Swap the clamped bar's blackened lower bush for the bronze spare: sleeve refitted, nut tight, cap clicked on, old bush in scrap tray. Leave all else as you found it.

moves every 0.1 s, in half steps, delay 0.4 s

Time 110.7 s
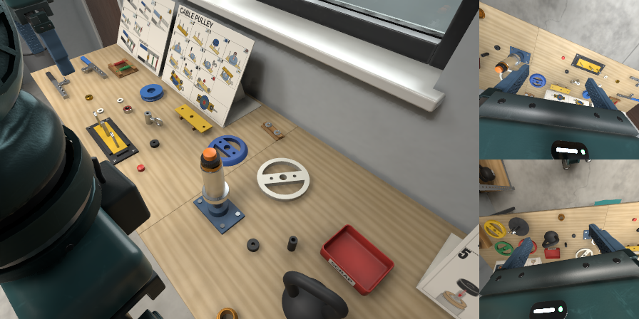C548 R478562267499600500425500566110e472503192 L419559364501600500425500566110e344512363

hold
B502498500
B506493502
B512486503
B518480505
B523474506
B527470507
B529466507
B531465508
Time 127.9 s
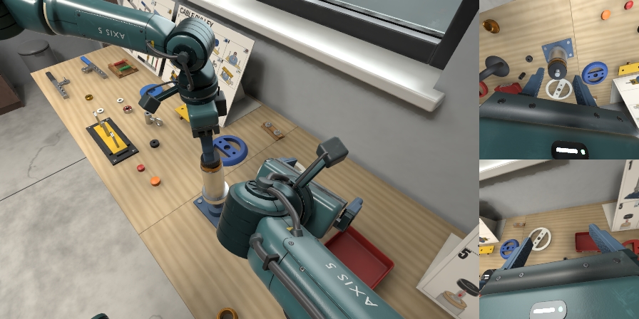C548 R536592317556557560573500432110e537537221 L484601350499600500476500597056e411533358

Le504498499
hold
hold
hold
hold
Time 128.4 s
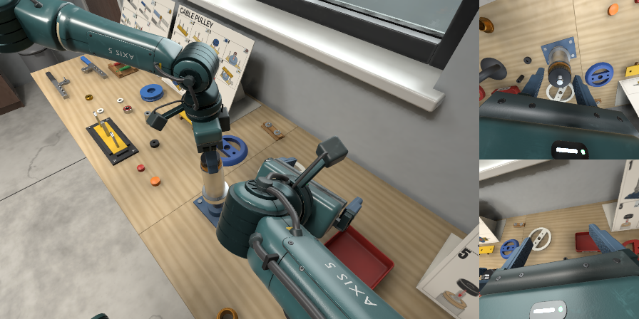C548 R536592317556557560573500432110e537537221 L485610349500600500478500598056e413537358

L498498501
L498498501500500500475
hold
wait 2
L500500500500492500500
L500500500500456500500
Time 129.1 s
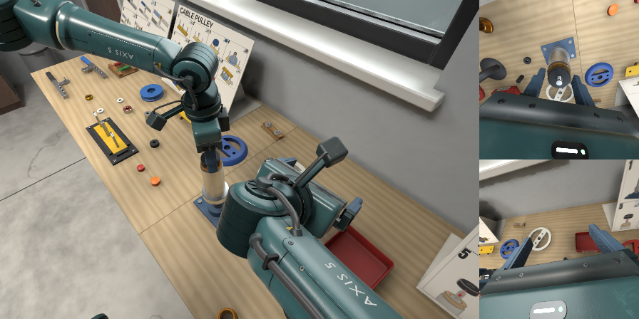C548 R536592317556557560573500432110e537537221 L485610350500600500478500598047e413537358

L500500500500416500500
L500500500500394500500
L500500500500390500500e505486496
L500500500500390500500
L500500500500390500500
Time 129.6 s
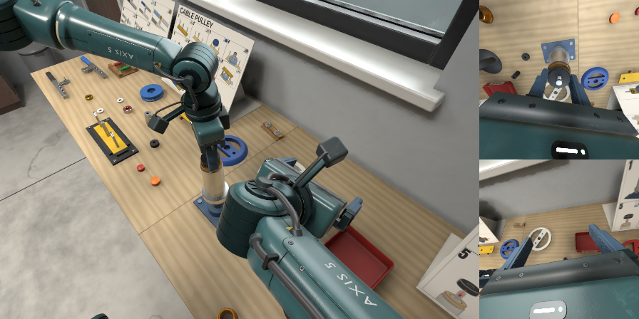C548 R536592317556557560573500432110e537537221 L485610350500600500459500591041e413537358

R500502500498500501500 L500500500500390500500
L500500500500392500500
L498500501500392500500e502482495
L498500501501390502500
L498500501501390502500
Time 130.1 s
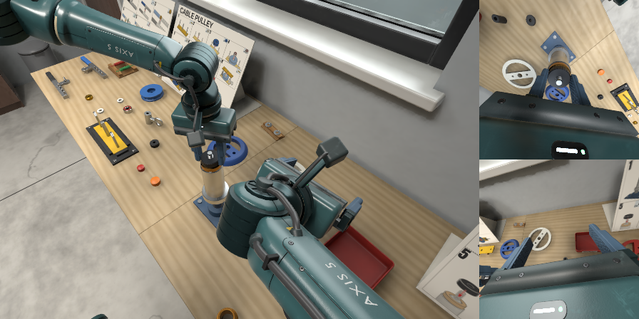C548 R536592317556557560573500432110e537537221 L485610349500600500403500526041e413534357

L498500501501390502500
L498500501501390502500
L498500501501392502500
L498500501501392502500
L498500501501390502500e506478489
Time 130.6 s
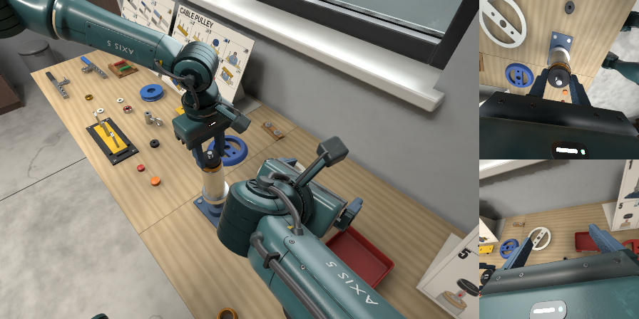C548 R536593317556558560573500432110e537537221 L485610349500600500432500427041e414531356

L498500501501390502500
L497500499501392502500
L497500499501392502500
L497500499501390502500
L497500499501390502500
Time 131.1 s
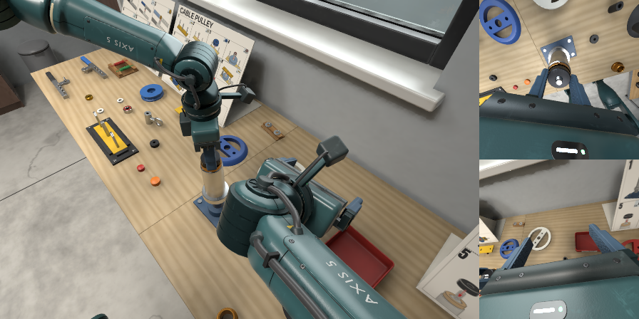C548 R536592317556558560573500432110e537537221 L485610350501600500523500403041e415527354

L497500499501392502500e502494495
L497500499501392502500
L499500498501390502500e501506502
L499500498501390502500
L499500498500392500500e501504502
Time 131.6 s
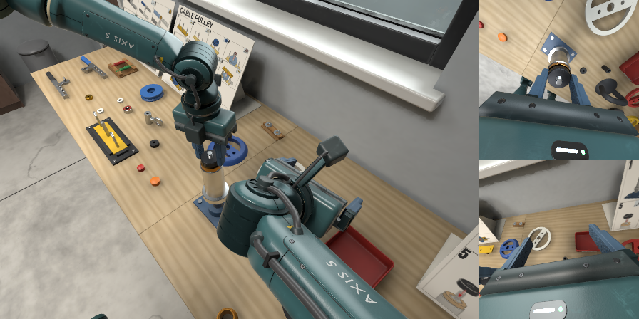C548 R536593317556558560573500432110e537537221 L485610350501600500594499465041e417523352

L499500498500392500500
L499500498500398500500
L499500498500430500500
L500500500500466500500
hold
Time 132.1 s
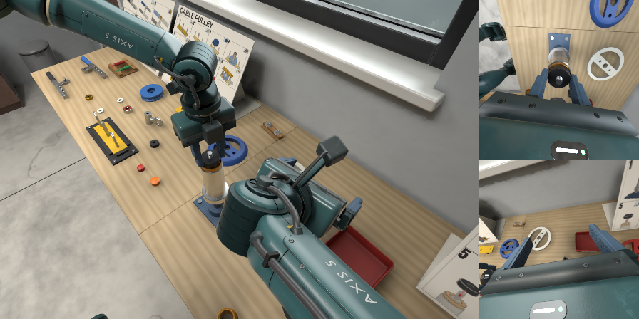C548 R536593317556558560573500432110e537537221 L485609350501600500581499558041e417523352

hold
L500500500500500500510
hold
hold
hold
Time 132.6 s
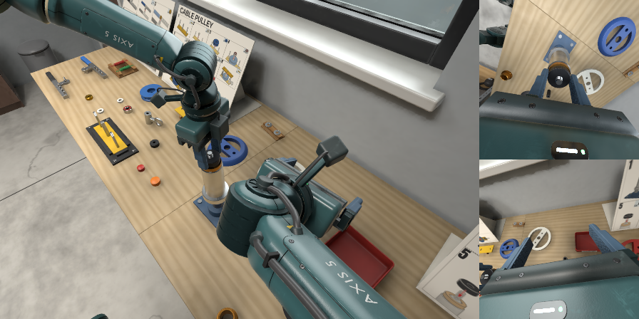C548 R536593317556558560573500432110e537537221 L485609350500600500549500587041e418521351

L500500500500508500500
L500500500498546501500
L500500500498586501500
L500500500500606500500
L500500500500610500500
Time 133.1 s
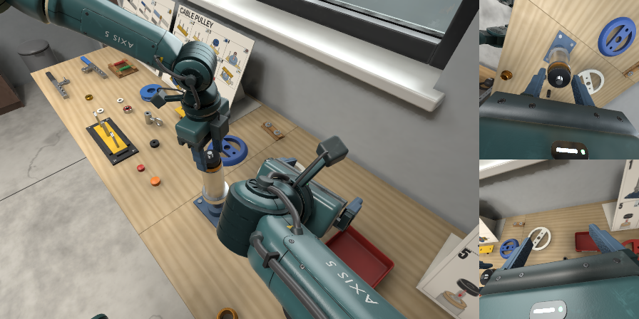C548 R536592317556558560573500432110e537537221 L485609350500600500550500587051e418521351

L500500500500612500500
L501500502500612500500
L500500500500612500500
L500500500500612500500
L499500498500612500500
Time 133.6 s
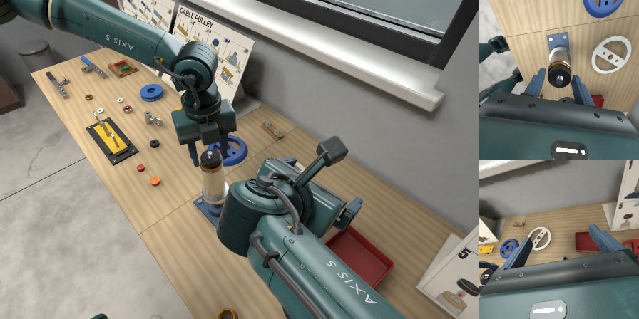C548 R536592317556558560573500432110e537537221 L485609350500600500597500524051e416525353

L499500498498612501500
L500500500498612501500
L501502502500612500500
L502500499499612498500
L500500500499612498500
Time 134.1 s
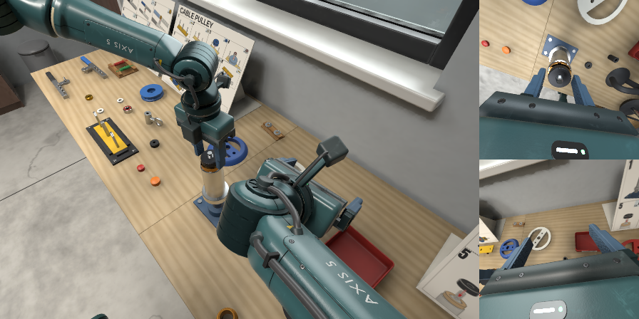C548 R536593317556558560573500432110e537537221 L485609350500600500572500430051e415529356

L500500500500612500500e501508502
L500500500500612500500
L502500499498612501500
L500500500498612501500
L500500500500612500500
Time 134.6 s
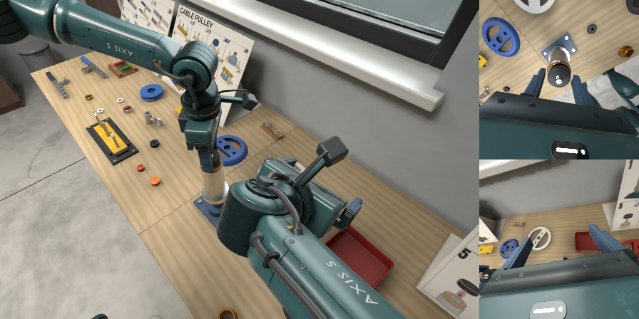C548 R536593317556558560573500432110e537537221 L485609350500600500489500401051e413533357

L500500500500612500500
L500500500500612500500
L500500500500612500500e498500501
L498502501500612500500
L500500500500612500500
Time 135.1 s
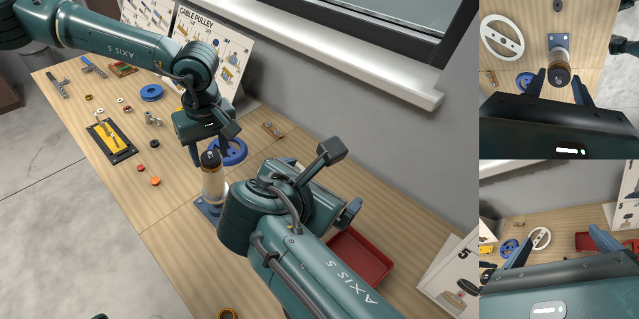C548 R536593317556558560573500432110e537537221 L485609350500600500406500466051e413536358

L500500500498612501500
L500500500498606501480
L500500500500570500500
L500500500500532500500
L500500500500510500500
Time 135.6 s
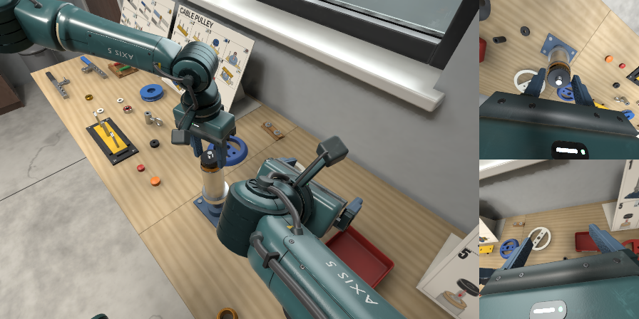C548 R536592317556558560573500432110e537537221 L485609349500600500421500561051e412538358

hold
hold
hold
hold
L500500500500454500500
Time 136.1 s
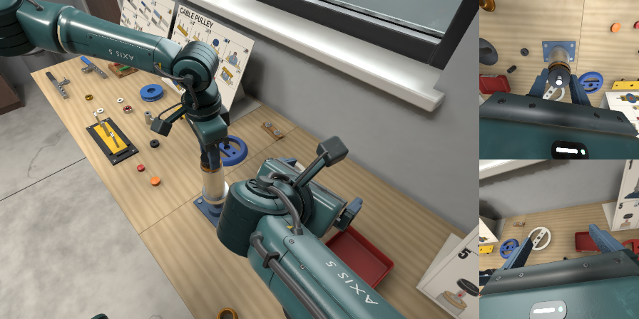C548 R536593317556558560573500432110e537537221 L485609350500600500454500589041e412539359

L500500500500410500500
L500500500500390500500
L500500500500388500500e501484497
L498500501501388502500
L498500501501388502500
L498500501501388502500
L498500501501388502500
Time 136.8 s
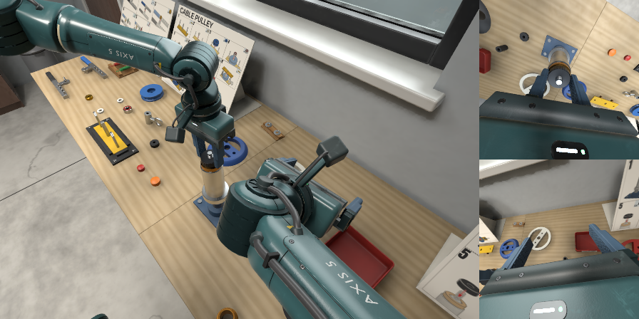C548 R536593317556558560573500432110e537537221 L485609350500600500417500556041e412539359

L498500501501388502500
L498498501501388502500
L498498501501388502500
L498498501501386502500
L498498501501386502500e506484493
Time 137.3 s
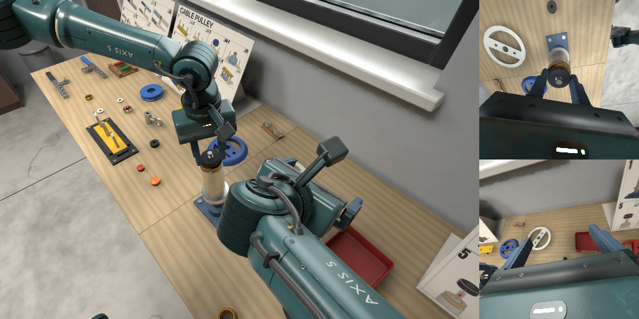C548 R536593317556558560573500432110e537537221 L485609349501600500409500459041e413536358

L498498501501388502500
L498498501501388502500
L498498501501388502500
L497498499501388502500
L497498499501388502500e507480491
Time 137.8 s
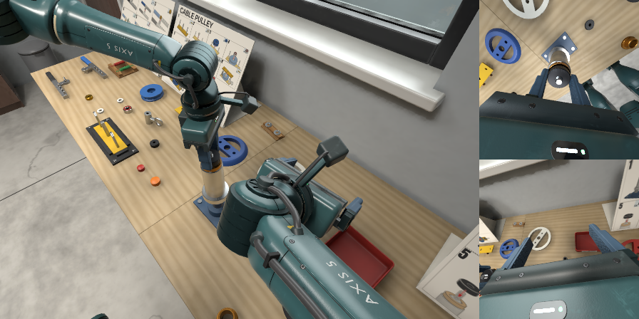C548 R536593317556558560573500432110e537537221 L485609350501600500476500403041e413533357

L497498499501388502500
L497498499500388500500
L497498499500388500500
L497498499501388502500
L497498499500388500500
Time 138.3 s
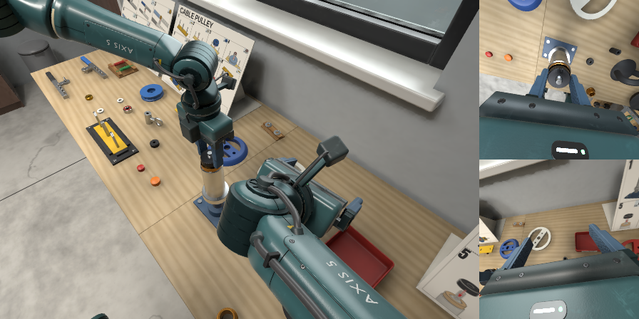C548 R536593317556558560573500432110e537537221 L485609350501600500576500435041e414530356

L497498499500388500500
L499498498500388500500e509478486
L500498500500394500510
L500498500500428500500
L500498500500466500500
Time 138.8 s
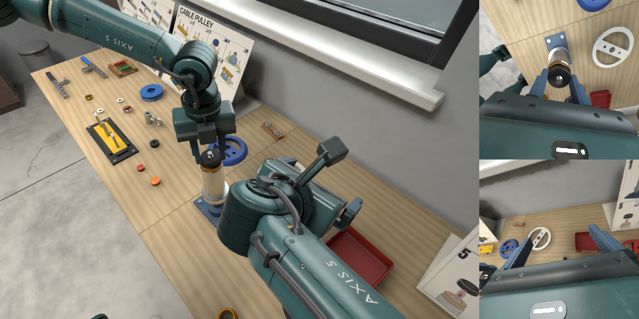C548 R536593317556558560573500432110e537537221 L485609350501600500595499530041e416526354

hold
hold
hold
L500502500500546500500
L500502500500590500500
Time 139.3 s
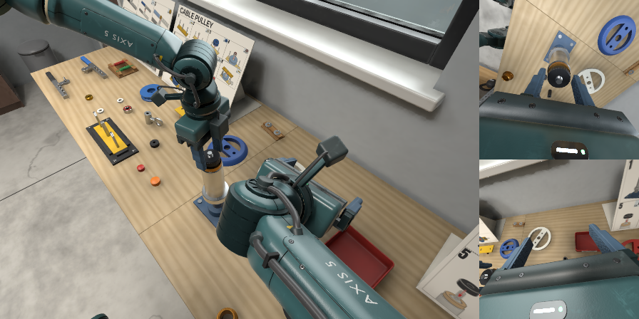C548 R536593317556558560573500432110e537537221 L485609350500600500550500587051e417522351

L500500500500610500500
L500500500500612500500
L500500500500612500500
L500500500500612500500
L500500500500612500500
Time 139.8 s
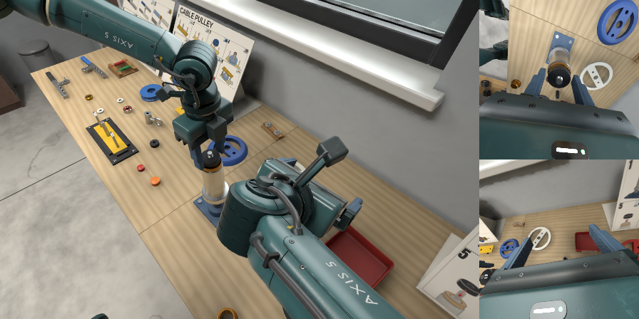C548 R536593317556558560573500432110e537537221 L485609350500600500574500567051e417524352

L500500500498612501500
L500500500498612501500
L500500500500612500500e497508503
L500502500500612500500
L500500500500612500500
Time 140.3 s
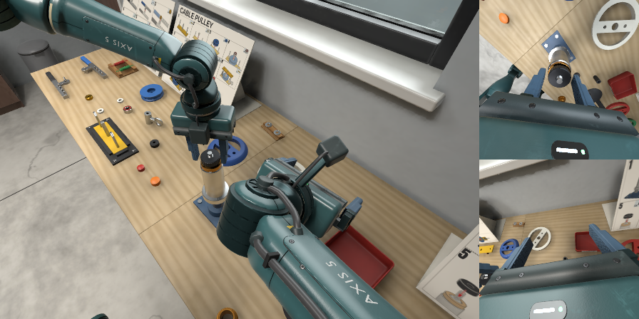C548 R536593317556558560573500432110e537537221 L485609350500600500596500473051e415528355

L500500500500612500500
L500500500500612500500
L500500500498612501500
L500500500498612501500
L500500500499612498500
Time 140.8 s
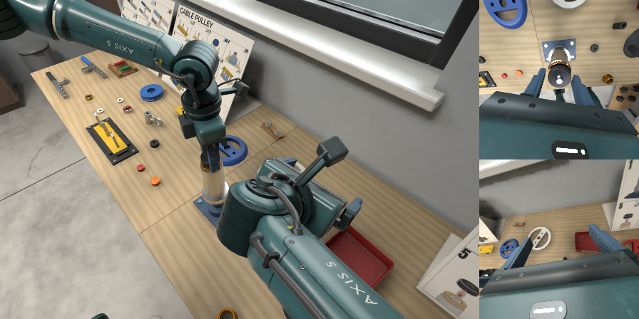C548 R536593317556558560573500432110e537537221 L485609350500600500538500408051e414532357

L499502498499612498500e497504503
L500500500500612500500
L500500500500612500500
L500500500500612500500
L500500500498612501500
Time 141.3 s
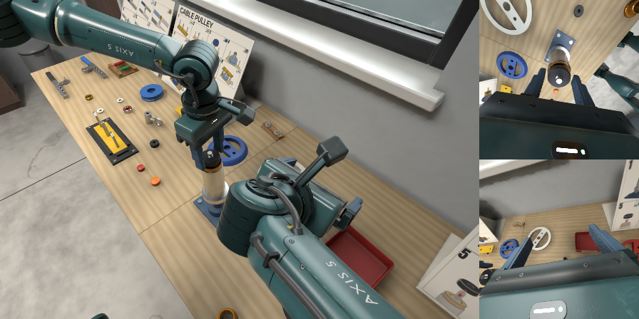C548 R536593317556558560573500432110e537537221 L485609350500600500434500425051e413535358

L500500500498612501500
L500500500500612500500
L500500500500612500500
L500500500500604500480
L501500502500570500500
